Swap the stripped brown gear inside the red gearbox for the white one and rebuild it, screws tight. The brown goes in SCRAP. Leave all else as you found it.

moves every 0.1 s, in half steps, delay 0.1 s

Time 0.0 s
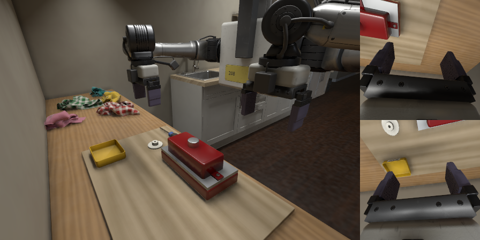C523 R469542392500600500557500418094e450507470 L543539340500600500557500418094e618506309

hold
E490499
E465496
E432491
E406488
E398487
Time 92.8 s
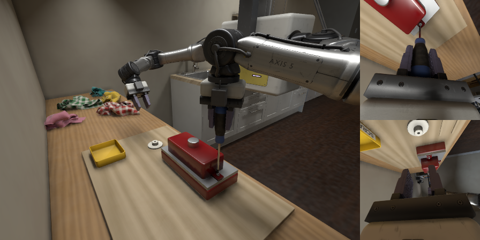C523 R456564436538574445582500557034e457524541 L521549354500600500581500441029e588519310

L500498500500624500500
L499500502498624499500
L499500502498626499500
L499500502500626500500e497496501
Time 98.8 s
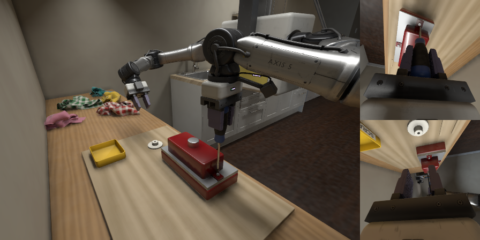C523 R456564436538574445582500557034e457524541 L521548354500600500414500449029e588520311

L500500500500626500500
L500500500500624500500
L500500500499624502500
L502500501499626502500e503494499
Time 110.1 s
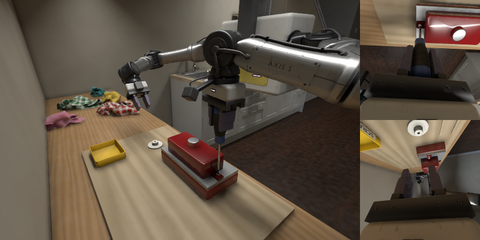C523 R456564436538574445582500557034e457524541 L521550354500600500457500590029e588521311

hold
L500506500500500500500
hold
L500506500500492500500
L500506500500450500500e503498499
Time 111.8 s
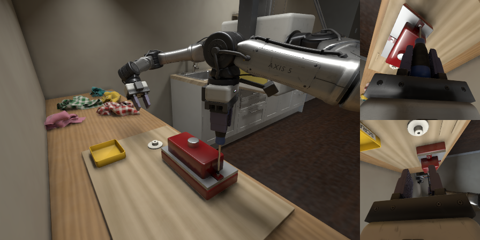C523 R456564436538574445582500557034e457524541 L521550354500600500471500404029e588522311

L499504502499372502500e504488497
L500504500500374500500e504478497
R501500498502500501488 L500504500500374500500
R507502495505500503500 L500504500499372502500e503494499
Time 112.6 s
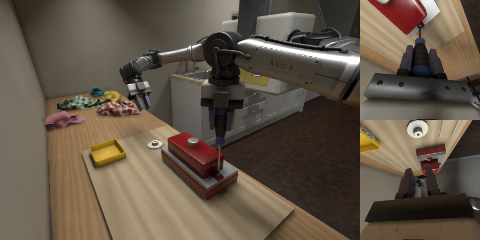C523 R460565433533581452582500557022e454523534 L521550355500600500600500490029e588519310

R544508460530502520500 L501502498500382500500
R545508461532500521500 L500494500499422502500
R545508461532500521500 L500482500
R544508460532502521500 L500472500500494500500
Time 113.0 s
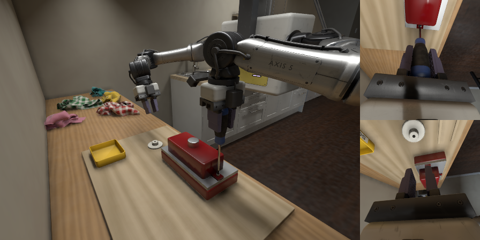C523 R469566425520593470583500556022e448522517 L521549355500600500584500554029e588518310

R544508460532502521500 L501466498
R543508461530502520500e490480389 L504452497e503454495
R539506464527500518500 L508438493
R530504473520500513500 L520438479e532430494
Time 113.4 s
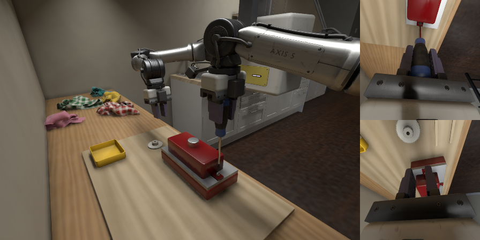C523 R478568417505599491584500555022e446518495 L521541354500600500584500554029e588511310

R520502483513500509500 L535450467e551450493
R510502494507500504500 L552464453e574468491
R504502497504500502500 L560478446e581498492
L562482442e586498495
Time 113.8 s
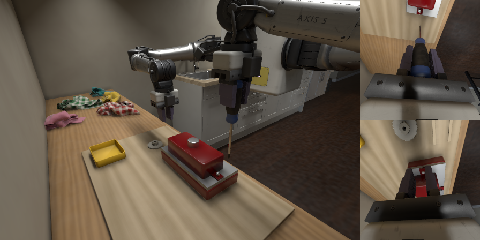C523 R481568414500600500584500555022e447517487 L530531347500600500584500555029e602504308

R500500500 L557486446
L545490458
L528494472
L512498486
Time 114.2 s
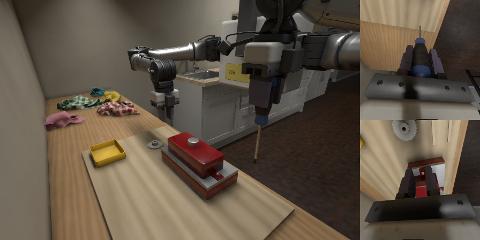C523 R481568414499600500584500555022e447517487 L540529337500600500584500554029e614504309

L503498495
hold
hold
L500500500 B500504502
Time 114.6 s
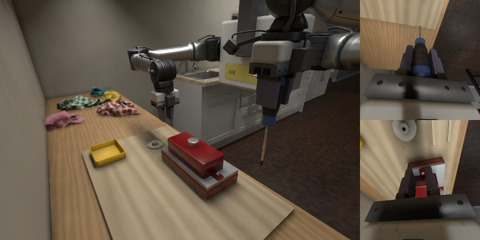C523 R481568414499600500584500555022e447517487 L541529336500600500584500554029e615504309

B500513506
B500522510
B500522510
hold
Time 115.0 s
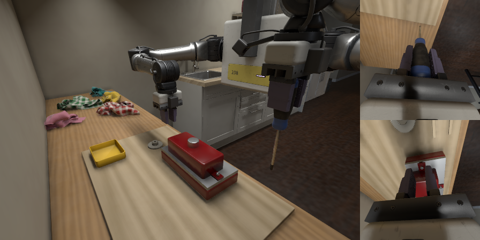C523 R487568405500600500582500557022e450517479 L548529329500600500583500556029e622504304

hold
hold
hold
hold
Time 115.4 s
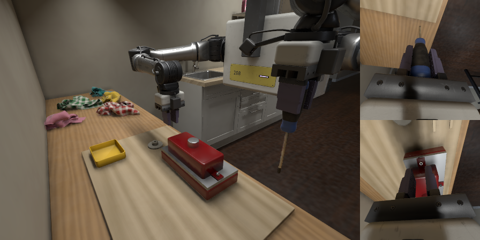C523 R486568406499600500582500557022e450517478 L548529329500600500583500556029e623504303

hold
hold
R500510500
R502524496
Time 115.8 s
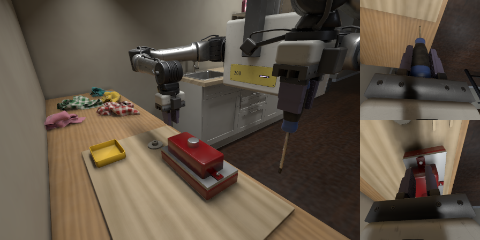C523 R486569405499600500582501557022e450518478 L548529329500600500583500556029e623504303

R504542493
R504552493
R504548493
R502534496
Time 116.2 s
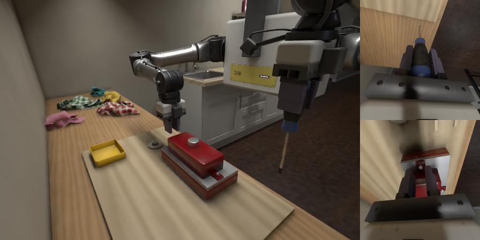C523 R487578404499600500582500557022e451523476 L548529329500600500583500556029e623504303

R499516497
hold
R500500500
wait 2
R500506500
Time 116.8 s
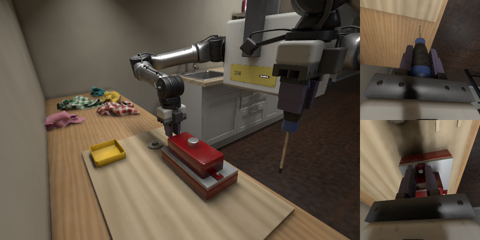C523 R487580404499600500582500557022e451525476 L548529329500600500583500556029e623504303

R500512500
R501520498
R501524498
R500526500
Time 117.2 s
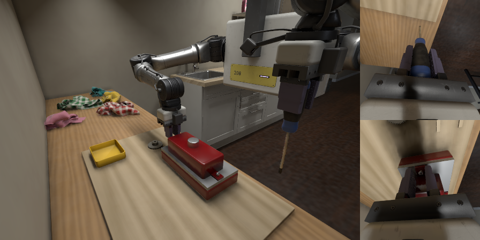C523 R487583403499600500582500557022e452527476 L548529329500600500583500556029e623504303

R500524500
R500516500
R500510500
hold
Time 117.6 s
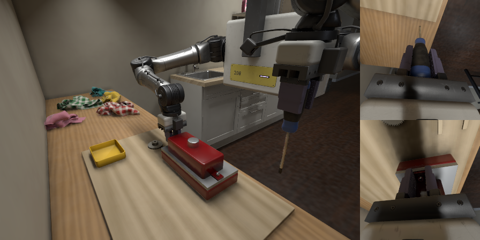C523 R487587403499600500582500557022e452529476 L548529329500600500583500556029e623504303

R500502500
R500500500500500500478
hold
hold
hold
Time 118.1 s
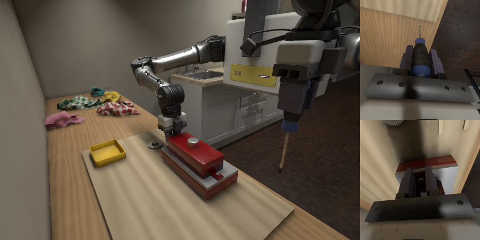C523 R487588403499600500582500557017e452529476 L548529329500600500583500556029e623504303

hold
hold
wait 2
R500498500
R500496500
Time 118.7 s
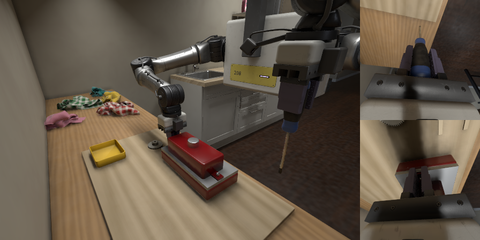C523 R487588404499600500582500557009e452529476 L548529329500600500583500556029e623504303

R500492500
R500486500
R500482500
R499480502
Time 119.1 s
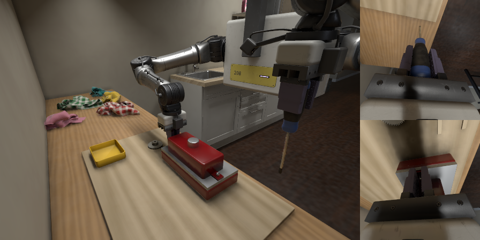C523 R487585404499600500582500557009e452527476 L548529329500600500583500556029e623504303

R500482504
R499484511
R496494528
R493506551
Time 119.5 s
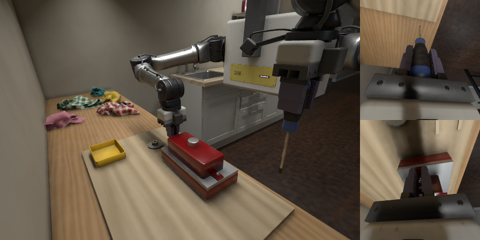C523 R487582406499600500582501557009e451526479 L548529329500600500583500556029e623504303

R490520577e494498572
R490528593
R488530601
R488532601
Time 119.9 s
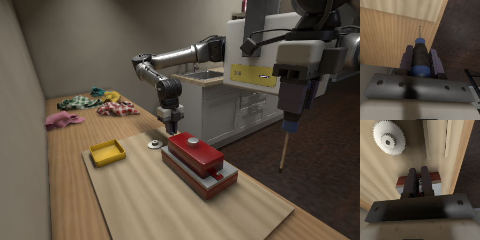C523 R485587424499600500582501557009e451526496 L548529329500600500583500556029e623504303

R488532592
R490532579
R492528555
R496524532
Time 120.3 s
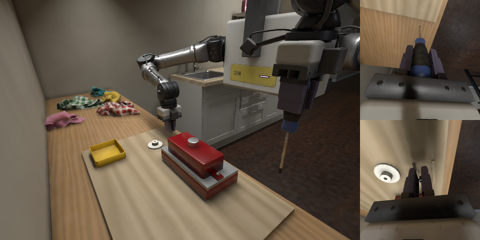C523 R483593440499600500582500557009e453528514 L548529329500600500583500556029e623504303

R498522512
R498522504
R500520500
R500518500
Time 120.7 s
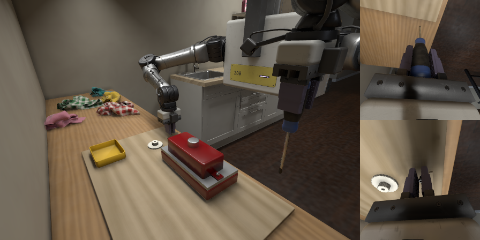C523 R482598442499600500582500557009e454530515 L548529329500600500583500556029e623504303

R500514500
R500508500
R501504498
R501502498500500500513
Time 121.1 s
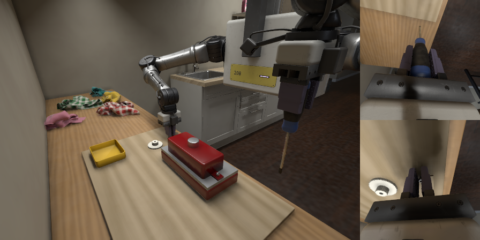C523 R482600442499600500582500557009e454531515 L548529329500600500583500556029e623504303

R500500500
hold
hold
hold
hold
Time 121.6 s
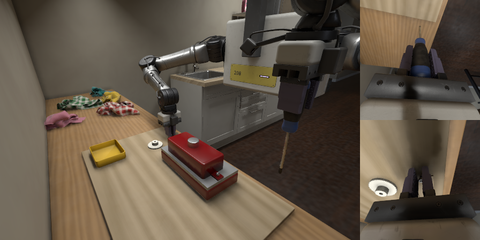C523 R482600442499600500582500557021e454531515 L548529329500600500583500556029e623504303

hold
hold
R498494499
R500488500
R502478496
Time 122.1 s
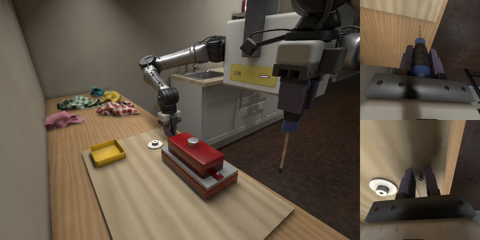C523 R482599442499600500582500557022e454530515 L548529329500600500583500556029e623504303

R506470494500504500500
R516464479500516500500e490486476
R529462464500528500500
R547464444500542500500
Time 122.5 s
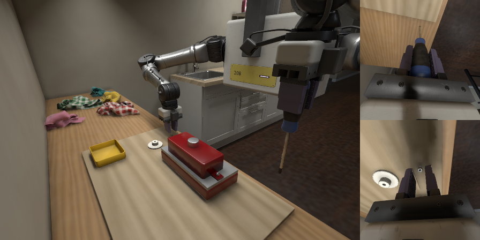C523 R485592438499600500588501548022e453528510 L548529329500600500583500556029e623504303

R559468430498552499500
R565470424498558499500
R564472426500560500500
R558476429500562500500
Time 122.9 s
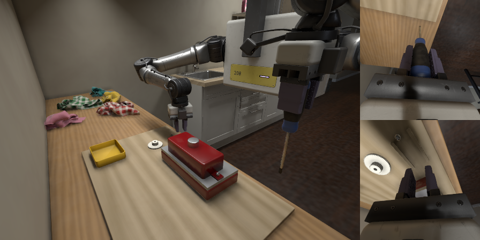C523 R498585423499600500599501511022e452532490 L548529329500600500583500556029e623504303

R553482433500562500500e511518406
R546488438498562499500e514514416
R539492442498560499500
R537494445500560500500
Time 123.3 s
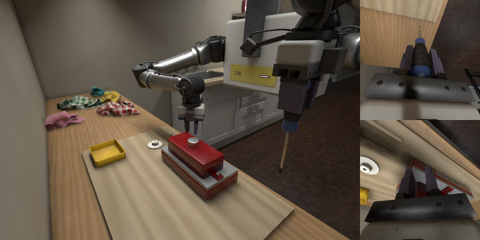C523 R508583410499600500595500468022e455536472 L548529329500600500583500556029e623504303

R539494446500560500500
R537494445500560500500
R535496444498558499500
R532496442498552499500
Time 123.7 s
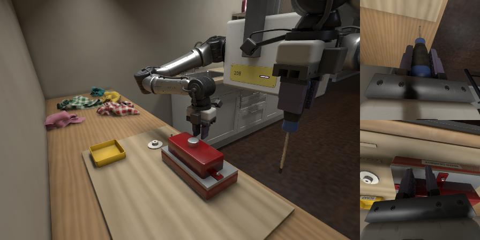C523 R515581399500600500573501432022e460540459 L548529329500600500583500556029e623504303

R526500441500542500500
R516506450500526500500
R508512461500512500500
R503516479
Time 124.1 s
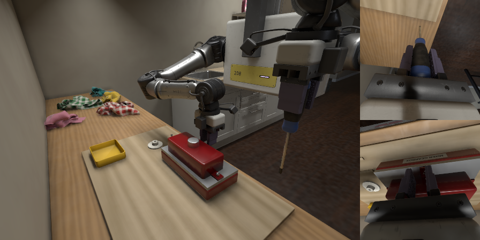C523 R519582389500600500557500418022e465543450 L548529329500600500583500556029e623504303

R499520493
R500522500
R499522502
R500516500
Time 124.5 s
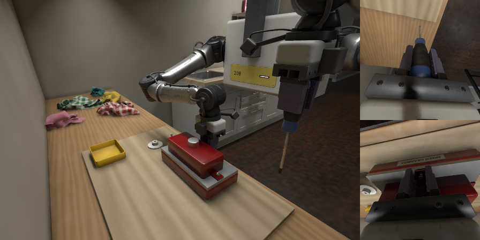C523 R520587388500600500557500418022e466545449 L548529329500600500583500556029e623504303

R500510500500502500478
hold
hold
hold
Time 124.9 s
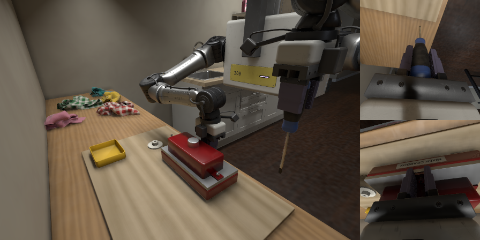C523 R520588388500600501557501418010e467546450 L548529329500600500583500556029e623504303

hold
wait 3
R500498500
R500496500
R500490500
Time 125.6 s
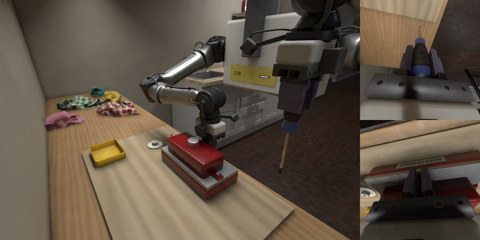C523 R520588388500600500557500418009e467546450 L548529329500600500583500556029e623504303

R500486500
R500482500
R500480500
R500480504
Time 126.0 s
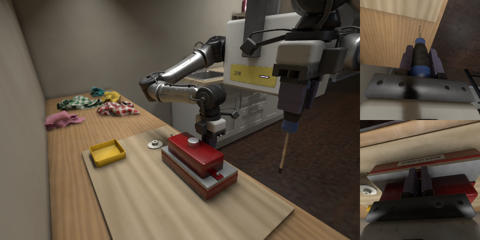C523 R520584388500600500557500418009e466544449 L548529329500600500583500556029e623504303

R499482511500498500500
R493486528500492500500e484484521
R487492543500482500500
R479498555500468500500
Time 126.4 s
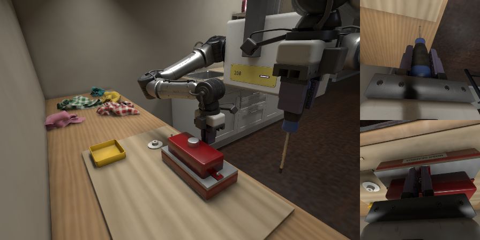C523 R518581393500600500562500421009e463541453 L548529329500600500583500556029e623504303

R470504559500454500500
R465504559500444500500
R464506558500442500500
R462506557500440500500
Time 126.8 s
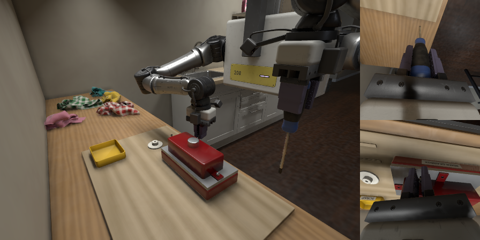C523 R512582405500600500586500448009e457538466 L548529329500600500583500556029e623504303

R463506555502440501500
R460506556502438501500
R459508553500438500500
R457516554500440500500
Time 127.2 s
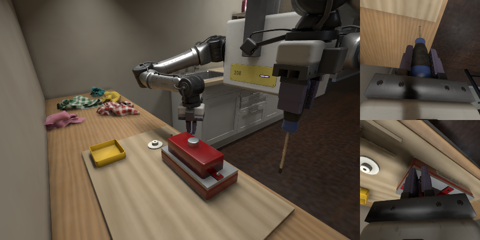C523 R504583416500600500599500489009e453534480 L548529329500600500583500556029e623504303

R458522552500440500500
R456528551502440501500
R454530550502440501500e496482569
R456530547500444500500e499480564
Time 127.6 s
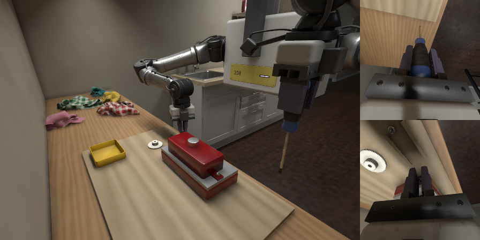C523 R494589427499600500595501531009e452531495 L548529329500600500583500556029e623504303

R462530541500450500500
R473528528500464500500
R484526516500478500500
R492522507500490500500
